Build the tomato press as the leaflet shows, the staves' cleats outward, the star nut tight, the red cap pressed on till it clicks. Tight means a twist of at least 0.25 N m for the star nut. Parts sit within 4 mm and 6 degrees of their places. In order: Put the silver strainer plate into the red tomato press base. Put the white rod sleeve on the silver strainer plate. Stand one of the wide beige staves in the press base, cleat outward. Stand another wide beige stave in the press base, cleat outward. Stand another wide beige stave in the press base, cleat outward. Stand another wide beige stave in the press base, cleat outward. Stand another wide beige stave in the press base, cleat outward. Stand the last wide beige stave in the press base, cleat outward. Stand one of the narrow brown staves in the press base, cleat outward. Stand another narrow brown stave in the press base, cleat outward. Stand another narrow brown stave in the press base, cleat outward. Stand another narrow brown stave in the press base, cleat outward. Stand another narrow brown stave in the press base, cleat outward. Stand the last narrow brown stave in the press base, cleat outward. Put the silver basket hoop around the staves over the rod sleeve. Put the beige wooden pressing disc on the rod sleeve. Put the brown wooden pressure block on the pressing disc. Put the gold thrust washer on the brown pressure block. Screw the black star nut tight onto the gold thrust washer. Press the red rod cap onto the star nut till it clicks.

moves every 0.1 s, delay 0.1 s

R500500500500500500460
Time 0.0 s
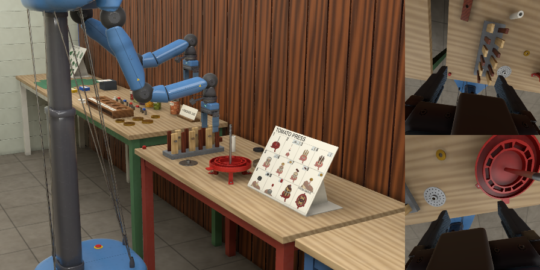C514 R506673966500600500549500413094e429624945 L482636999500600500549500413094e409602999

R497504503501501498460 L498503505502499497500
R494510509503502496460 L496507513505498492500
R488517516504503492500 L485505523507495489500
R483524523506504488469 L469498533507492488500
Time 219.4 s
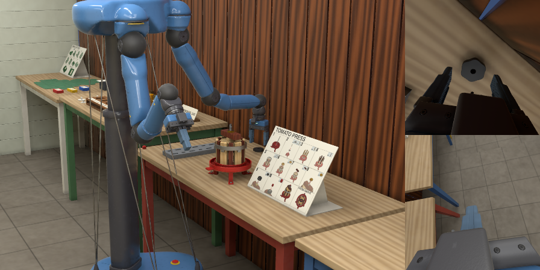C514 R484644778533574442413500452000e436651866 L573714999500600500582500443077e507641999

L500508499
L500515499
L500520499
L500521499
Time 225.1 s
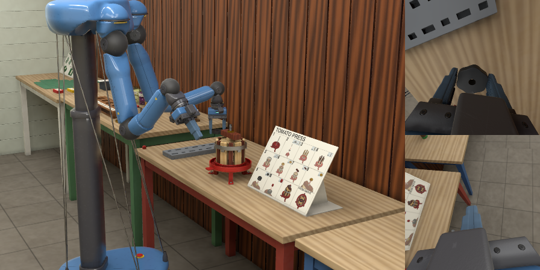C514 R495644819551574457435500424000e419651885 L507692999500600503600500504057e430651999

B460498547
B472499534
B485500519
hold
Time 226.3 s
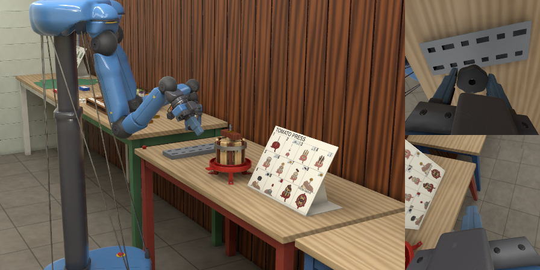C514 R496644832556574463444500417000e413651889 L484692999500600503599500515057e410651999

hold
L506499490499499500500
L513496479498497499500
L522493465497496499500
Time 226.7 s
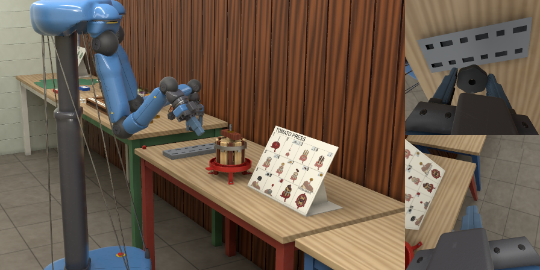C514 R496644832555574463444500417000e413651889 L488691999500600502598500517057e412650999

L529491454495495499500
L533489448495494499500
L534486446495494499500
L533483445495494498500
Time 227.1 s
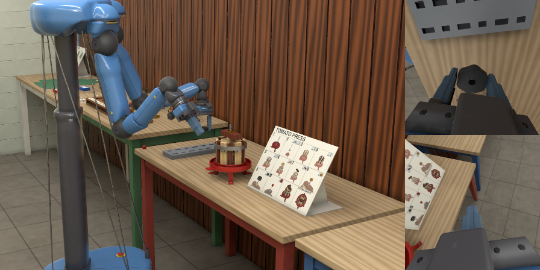C514 R496644832555574463444500417000e413651889 L501686999501600495597500526057e423647999

L532480445496494498500
L530478445496494499500
L529476446497494499500
L528473447498494499500
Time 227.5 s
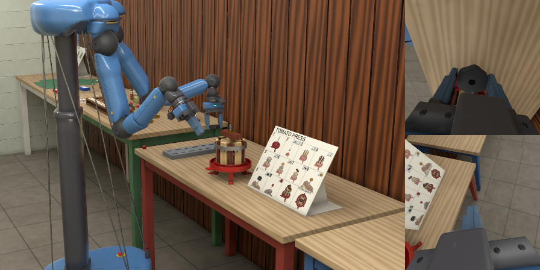C514 R496644832555574463444500417000e413651889 L514676991503600491594500535057e436640999

L526471448499495499500
L524470449500495499500
L522469450500495500500
L519469452502495501500
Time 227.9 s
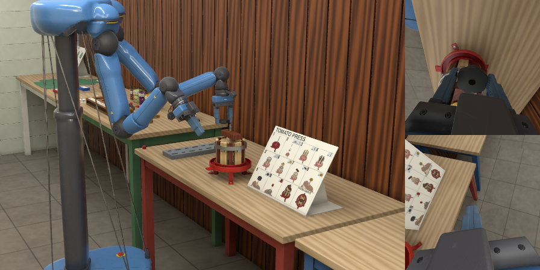C514 R496644832555574463444500417000e413651889 L525663968504599491591500542057e449629993

L516473453503495501500
L511483456504496502500
L507493462505497502500
L503503474504498502500
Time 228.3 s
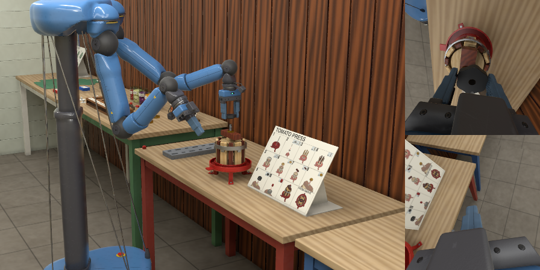C514 R496644832555574463444500417000e413651889 L530655948501600498588500548057e457614980

L501509486502499501500
L500507495
hold
L499501501
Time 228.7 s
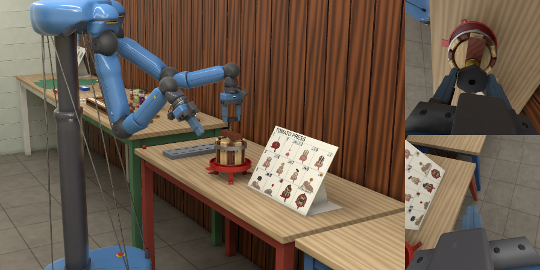C514 R496644832555574463444500417000e413651889 L530658944500600500587500549057e458611977

hold
hold
hold
L499501500
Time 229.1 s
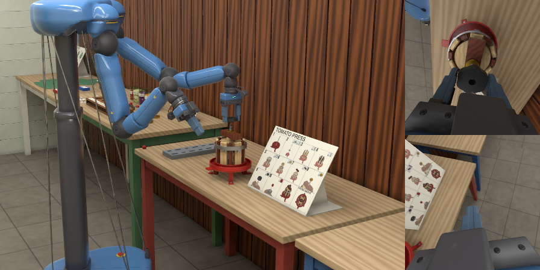C514 R496644832555574463444500417000e413651889 L530658944500600500587500548057e458611977

L499503500
L499505500
L499506500
L500506500
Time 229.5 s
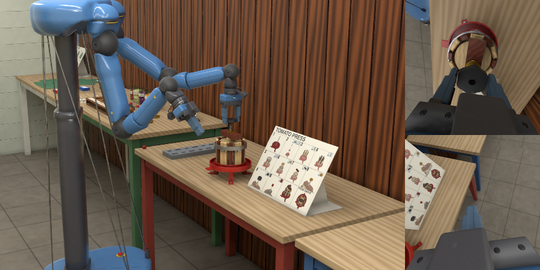C514 R496644832555574463444500417000e413651889 L530660944500600500587500548057e457612977

L500505500
L500505500
L500507500
L500500500
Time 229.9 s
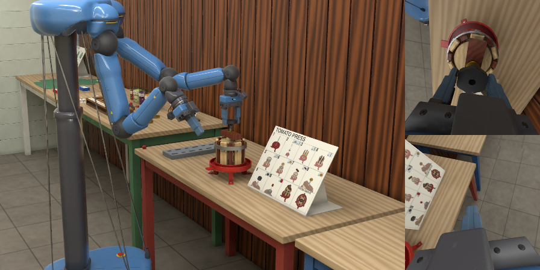C514 R496644832556574463444500417000e413651889 L530661944501600500587499548057e458612977

hold
hold
hold
hold
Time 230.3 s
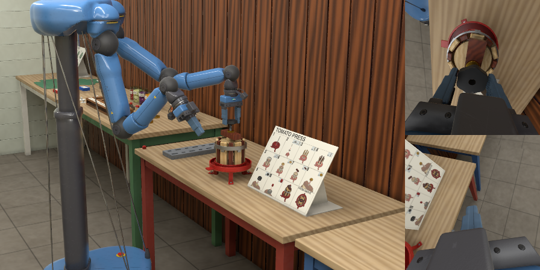C514 R496644832555575463444500417000e413651889 L530661944500600500587500548057e457612977

hold
L499501500
L499503501
L499505501
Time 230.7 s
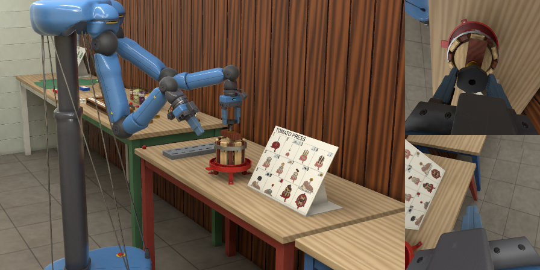C514 R496644832556574463444500417000e413651889 L530661944501600499587500548057e457612977

L498507501
L498509501
L498512501
L500501500
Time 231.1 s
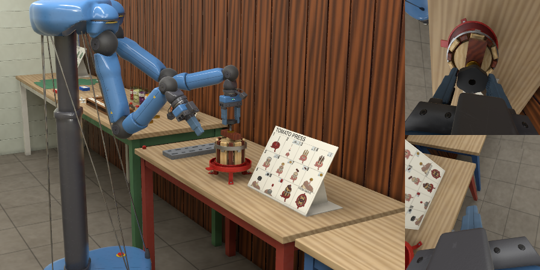C514 R496644832556574463444500417000e413651889 L530661944502600499587499548057e457612977

L500501501
L501501500
hold
hold
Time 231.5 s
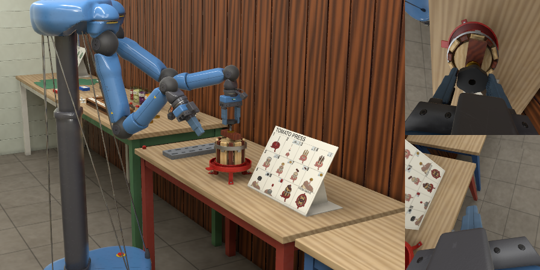C514 R496644832555575463444500417000e413651889 L530661945500600500587500548057e457612977

hold
L499497501
L499493501
L500493500
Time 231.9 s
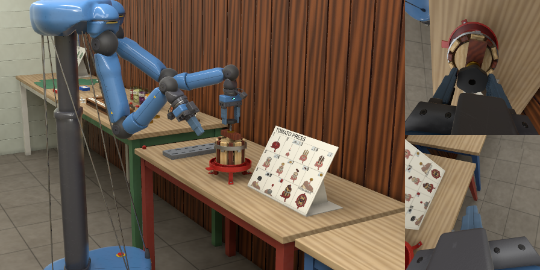C514 R496644832555574463444500417000e413651889 L530659945500600500587500548057e457613977

L500495500
hold
hold
hold
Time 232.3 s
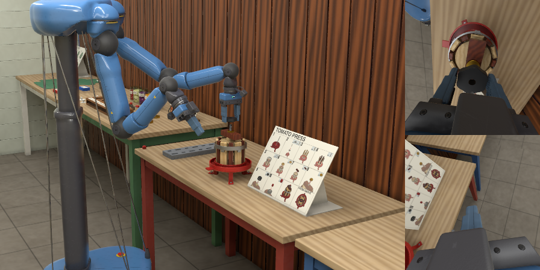C514 R496644832555574463444500417000e413651889 L530658945500600500587500548057e457612977

L500502500
L499504500
L499505500
L500505500
L500506500
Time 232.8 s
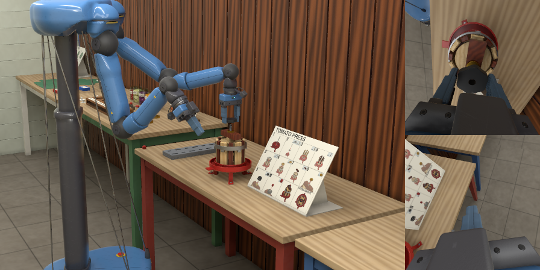C514 R496644832555574463444500417000e413651889 L530659945500600500587500548057e457613977

L500506500
L499506500
L499506500
L500506500
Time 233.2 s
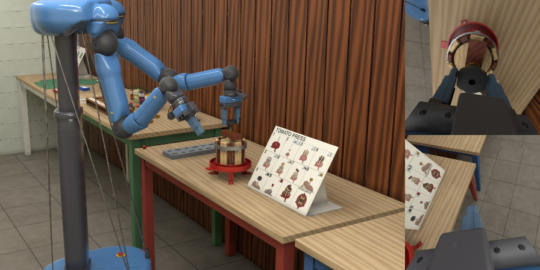C514 R496644832555574463444500417000e413651889 L530662945501600500587500549057e457613978

L500506500
L499505500
L499506500
L500506500
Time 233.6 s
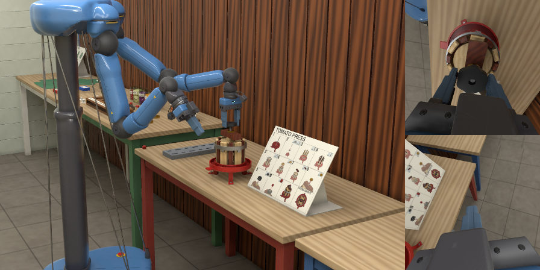C514 R496644832555574463444500417000e413651889 L530664945501600500587500548057e457614978

L500506500
L500505500
L499505500
L499505500
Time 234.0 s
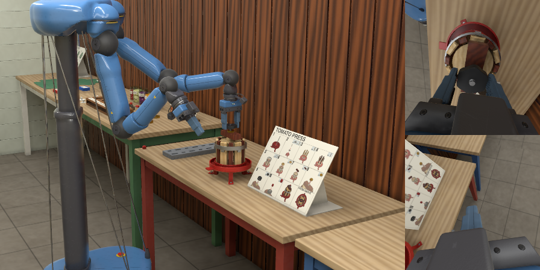C514 R496644832555574463444500417000e413651889 L530666945500600500587500549057e457614978

L499500500
hold
hold
hold
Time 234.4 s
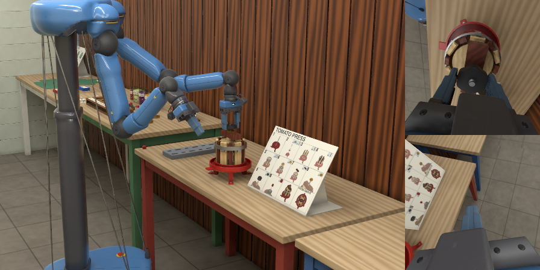C514 R496644832555575463444500417000e413651889 L530666945500600500587500549057e456614978

hold
hold
L499500500500507500500
L499501500500517500500
L499501500500533500500
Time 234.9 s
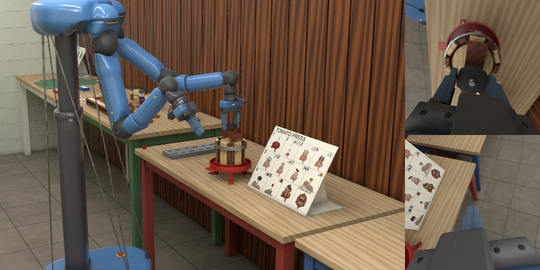C514 R496644832555575463444500417000e413651889 L530666945500600500591500541057e457614978

L499501500500547500500
L499501500500553500500
L499501500500553500500
L499501500500553499500
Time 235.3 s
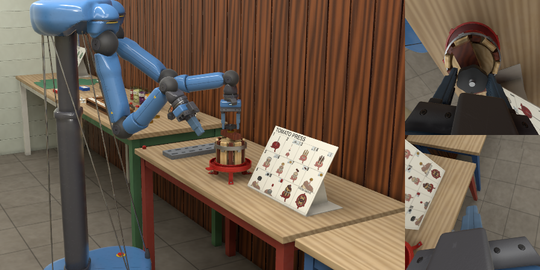C514 R496644832555574463444500417000e413651889 L530667945500600499596500473057e457613978

L499501500500554499500
L499501500500554499500
L499501500500553499500
L499501500500553499500
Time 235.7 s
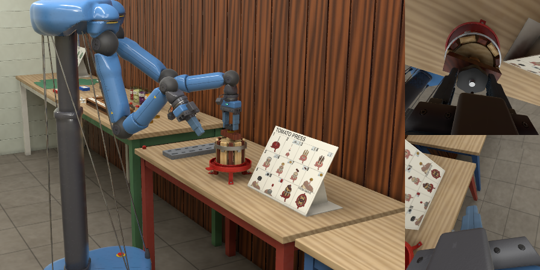C514 R496644832555575463444500417000e413651889 L530667945500600499547500412057e457613978

L499501500500553499500
L499501500500554499500
L499501500500554499500
L499501500500553499500
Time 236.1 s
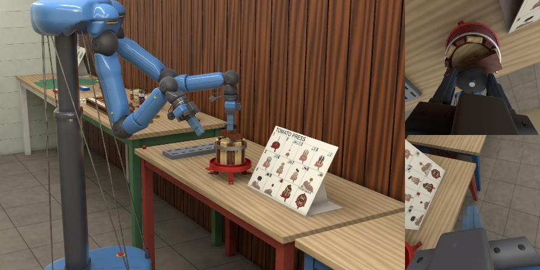C514 R496644832555575463444500417000e413651889 L530667945500600499468499405057e457613978

L499501500500553500500
L499501501500553500500
L499501501500554499500
L499501501501554499500
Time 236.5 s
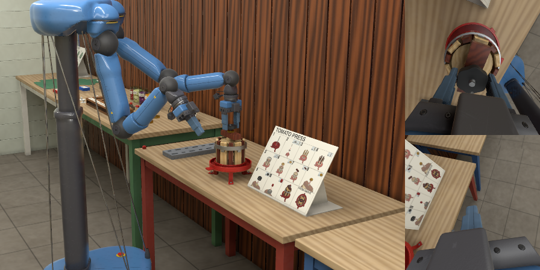C514 R496644832555574463444500417000e413651889 L530667945500600499409500458057e457613978

L499501501501553499500
L499501501500553499500
L499501501500553499500
L499501501500553499500
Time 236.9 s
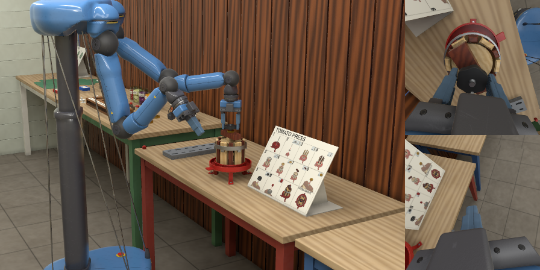C514 R496644832555575463444500417000e413651889 L530667945499600499407500537057e457613978

L499501500500554498500
L499501500500554498500
L499501500500553499500
L499501500500553499500
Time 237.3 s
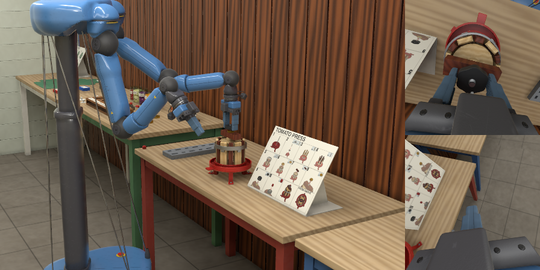C514 R496644832555575463444500417000e413651889 L530667945500600500463500593057e457613978

L499501500500550499500
L499501500499531500500
L499501500499511500500
hold
